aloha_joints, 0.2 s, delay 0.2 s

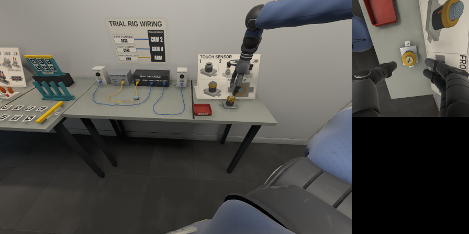R joints -18 119 9 103 -72 25 155, 619 -675 134, 1 1 -100, 75 -66 -1, 68, tips 0 -45 176, 15 45 178, -15 45 178. Torso joints 576. Base. Camera 129 -44 548, 67 -31 -68, -43 -90 0
[-0.314, 2.082, 0.165, 1.794, -1.261, 0.434, 2.711, 0.44, 0.000, -0.045, 0.176, 0.015, 0.045, 0.178, -0.015, 0.045, 0.178, 0.576, 0.000, 0.000, 0.000]

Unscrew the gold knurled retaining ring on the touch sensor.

[-0.373, 2.038, 0.173, 1.821, -1.217, 0.363, 2.837, 0.40, 0.000, -0.043, 0.177, 0.015, 0.042, 0.178, -0.015, 0.042, 0.178, 0.576, 0.000, 0.000, 0.000]
